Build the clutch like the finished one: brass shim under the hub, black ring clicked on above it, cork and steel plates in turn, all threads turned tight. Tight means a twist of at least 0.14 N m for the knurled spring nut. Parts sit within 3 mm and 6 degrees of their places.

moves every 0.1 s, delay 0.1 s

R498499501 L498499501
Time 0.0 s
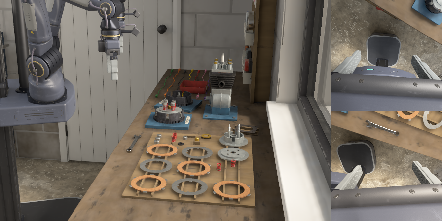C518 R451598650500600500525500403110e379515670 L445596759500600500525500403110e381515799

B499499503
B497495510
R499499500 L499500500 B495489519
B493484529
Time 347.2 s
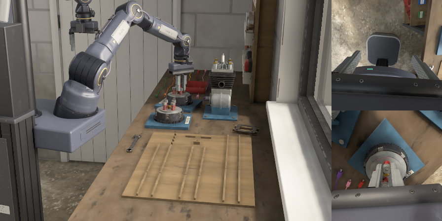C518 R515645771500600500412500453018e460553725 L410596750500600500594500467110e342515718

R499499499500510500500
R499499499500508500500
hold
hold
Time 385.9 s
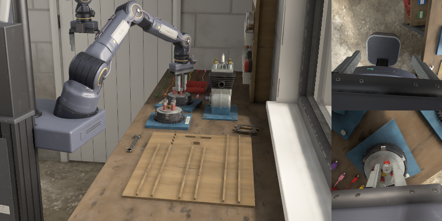C518 R515645771500600500425500434025e461553725 L410596750500600500594500467110e342515718

hold
hold
R499499499500500500475
hold
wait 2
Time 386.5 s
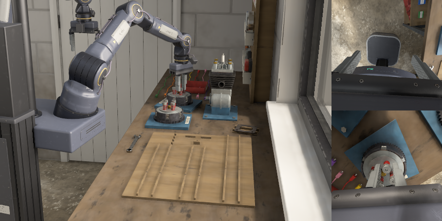C518 R515645771500600500427500432025e461553725 L410596750500600500594500467110e342515718

hold
hold
R499499500500511499500
R499499500500531499500
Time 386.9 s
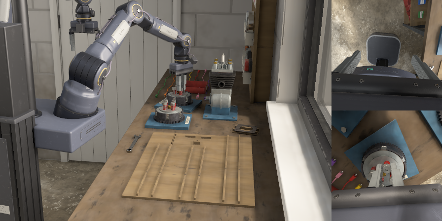C518 R515645771500600500427500432018e461553725 L410596750500600500594500467110e342515718

R499499500500545500500
R499499500500549500500
R500499500500551500500
R500499499501550499500
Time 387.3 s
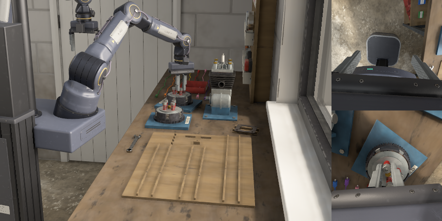C518 R515645771500600500402500481018e458554727 L410596750500600500594500467110e342515718

R500499499501545499500
R500499499500537500500
R499499499500524500500
R499499499500511500500
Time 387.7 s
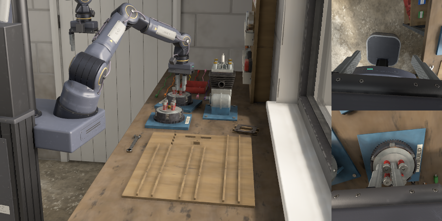C518 R515645771500600500410500544018e455556730 L410596750500600500594500467110e342515718

hold
R499499499500501500500
hold
R499499499500501500510
R499499499500500500507
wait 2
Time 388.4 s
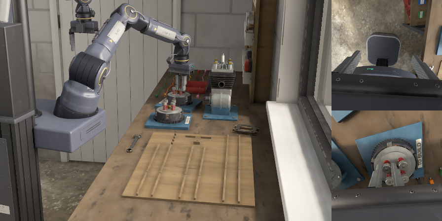C518 R515645771500600500415500552018e455556730 L410596750500600500594500467110e342515718

hold
hold
R499494499
R499486499
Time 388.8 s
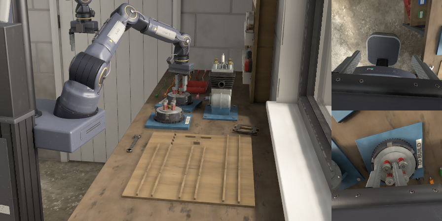C518 R515645771500600500415500552025e455556730 L410596750500600500594500467110e342515718

R498480503500489500500
R495481511500469500500
R493486517500454499500
R492494520500450499500
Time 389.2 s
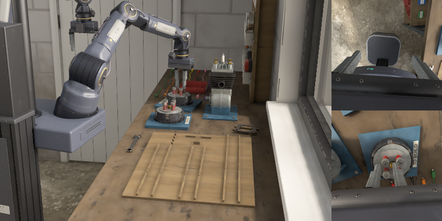C518 R514638773500600500406500534025e455554728 L410596750500600500594500467110e342515718

R492502520500451500500
R493510516500455500500e506514506
R495513511500465500500
R497511504500483500500
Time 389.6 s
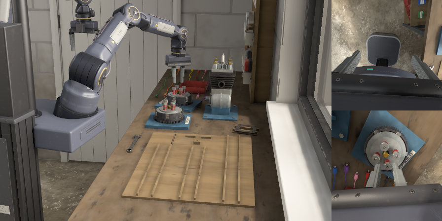C518 R512639781500600500407500464025e457557729 L410596750500600500594500467110e342515718

R499509500
R499509499
R499507499
hold
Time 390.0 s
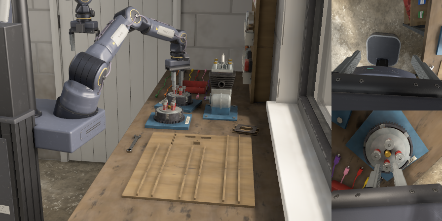C518 R511644783500600500413500450025e458559730 L410596750500600500594500467110e342515718

R499500499500493500500
R499499499500481500500
R499498500500479500500
R499498500500488500500
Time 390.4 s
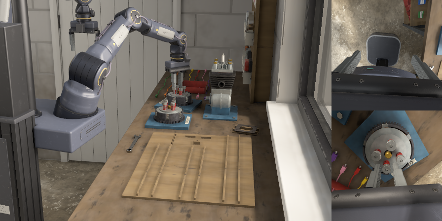C518 R511645783500600500420500440025e459560730 L410596750500600500594500467110e342515718

R499499499
hold
hold
R499499499500500500475
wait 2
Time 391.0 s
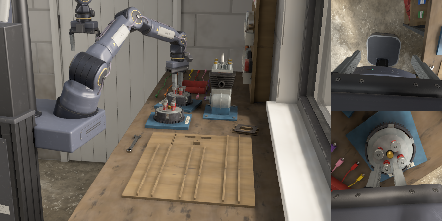C518 R511645783500600500427500431025e459559730 L410596750500600500594500467110e342515718

hold
hold
hold
R499499499500511500500
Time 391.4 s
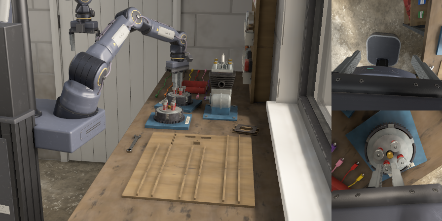C518 R511645783500600500427500431018e459559730 L410596750500600500594500467110e342515718

R499499499501529500500
R499499499500542499500
R499499500500546500500
R499499500500547500500
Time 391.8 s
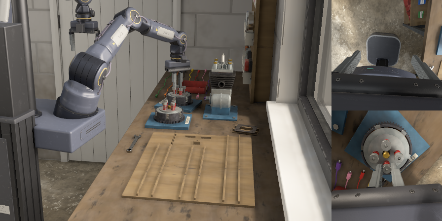C518 R511645783500600500405500469018e458560731 L410596750500600500594500467110e342515718

R499499500500547500500
R500499499500544499500
R500499499500536499500
R499499499500524500500
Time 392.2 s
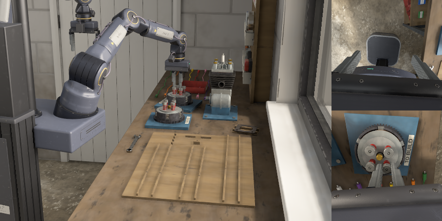C518 R511645783500600500405500531019e456562732 L410596750500600500594500467110e342515718

R499499499500511500500
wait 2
R499499499500500500510
R499499499500500500507
hold
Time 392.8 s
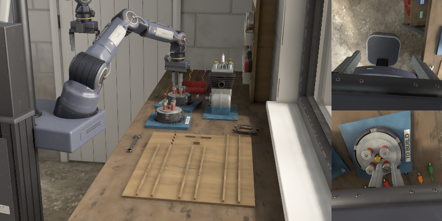C518 R511645783500600500411500546018e455562733 L410596750500600500594500467110e342515718

hold
hold
hold
R499497499
